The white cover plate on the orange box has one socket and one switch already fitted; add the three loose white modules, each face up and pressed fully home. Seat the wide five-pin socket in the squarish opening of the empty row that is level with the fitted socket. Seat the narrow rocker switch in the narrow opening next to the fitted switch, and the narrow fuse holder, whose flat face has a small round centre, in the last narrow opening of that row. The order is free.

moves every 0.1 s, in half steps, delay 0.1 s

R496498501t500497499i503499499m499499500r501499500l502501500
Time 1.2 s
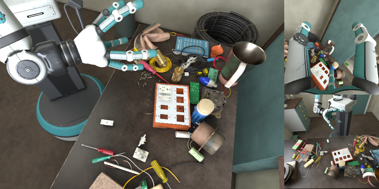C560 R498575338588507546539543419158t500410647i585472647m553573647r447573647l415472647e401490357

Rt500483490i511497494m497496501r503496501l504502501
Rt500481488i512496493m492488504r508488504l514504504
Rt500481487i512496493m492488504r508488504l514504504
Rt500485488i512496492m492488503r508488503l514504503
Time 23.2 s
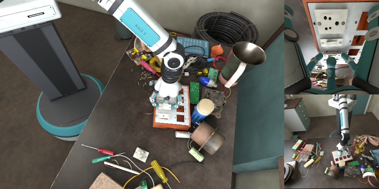C560 R530662331500598479549482415103t500382627i611463629m525531648r512483593l466489647e448545371

Rm499501500l496499501
Rm499501499l496499500
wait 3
R496488501
R493478501
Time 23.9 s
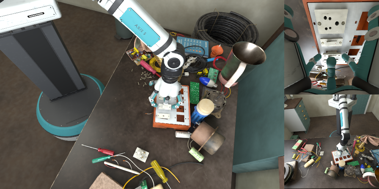C560 R530662331500598479549482415104t500382627i611463629m524533647r512483593l461488647e448545371

R486480502
R479494503
R483506502
R490514501
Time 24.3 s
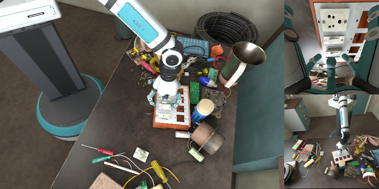C560 R528660331501598479549482415104t500382627i611463629m524533647r512483593l461487647e447540371

R496516501
R498512501
hold
hold
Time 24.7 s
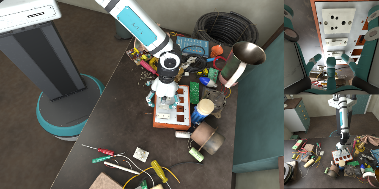C560 R527663331501598479549482415103t500382627i611463629m523532646r512483593l461487647e448542371

R494474500498510491500m501501501
R489452494497522479500
R475454474498536470500
R458480455499546466500
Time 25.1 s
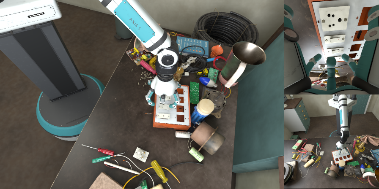C560 R527658331506597478541477412104t500382627i611463629m524533647r512483593l461487647e446534371

R450496443505550464500
R449500441507550462500
R449502441510548462500
R451502447511544464500
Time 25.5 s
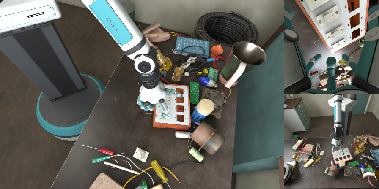C560 R518656319523594475500474403104t500382627i611463629m524533647r512483593l461488647e439523365

R463500461508534472500
R476500476505522482500
R484500482505516485500
R483500480505514488500
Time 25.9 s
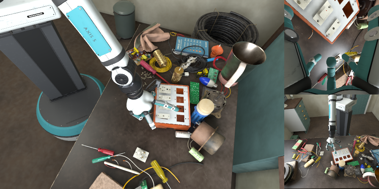C560 R511657311536590473471483406104t500382627i611463629m524533647r512483593l461488647e434520359

R483498480505514488500
R483498483505514488500
R484500488506512489500
R488500489505510490500
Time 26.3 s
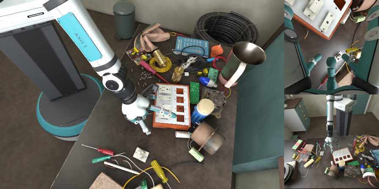C560 R508657306542587473459492409104t500382627i611463629m524533647r512483593l461488647e431519355

R488498489503510492500
R487498488502508493500
R488498489502508493500
R489498491503508492500
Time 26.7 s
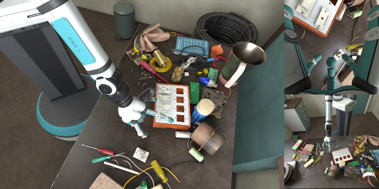C560 R506657304544585472453496412104t500382627i611463629m524533647r512483593l461488647e430519354

R489498491503508492500
R489498491503508492500
R489500491503508492500
R488500489505510490500
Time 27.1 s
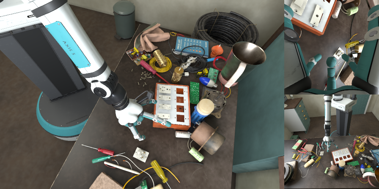C560 R504657302548583472447501415104t500382627i611463629m524533647r512483593l461488647e429519352

R479500476510518481500
R464500459516532470500
R454504450521538460500
R454504447523538456500
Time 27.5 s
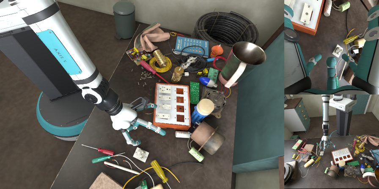C560 R499658295556577470434519427104t500382627i611463629m524533647r512483593l461488647e425521345

R461510452526536456500
R470520460527534455500
R488536471526526456500
R505550482522518462500
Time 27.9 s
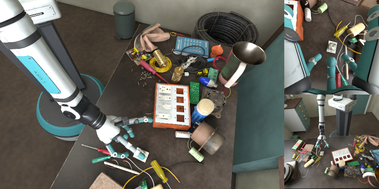C560 R493660286569565467429550449104t500382627i611463629m524533647r512483593l461488647e421527338

R511542491514510474500
R504518499506504489500
hold
hold
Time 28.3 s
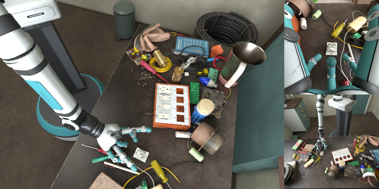C560 R495668283577555468437568463104t500382627i611463629m524533647r512483593l461488647e421539333

Rm498497500l504501500
Rm498498501l503501501
Rm498498501
Rm498497501l503501501
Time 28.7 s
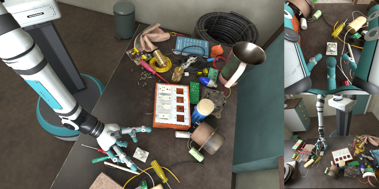C560 R495668283577555468437568462103t500382627i611463629m523532647r512483593l463488647e421539333

Rm498496500l504501500
Rm497496500l504501500
Rm497496499l505501499
Rm497496499l505502499
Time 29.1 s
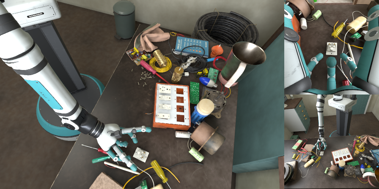C560 R495668283577555468437568462100t500382627i611463629m520528648r512483593l467489648e421539333

Rm497496499l505502499
hold
hold
R516512494500504500500
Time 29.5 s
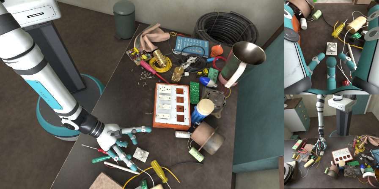C560 R495668283577555468437568462097t500382627i611463629m517524647r512483593l472491647e421539333

R532526488500508497500
R535528488
R523520490500502500500
R510508494
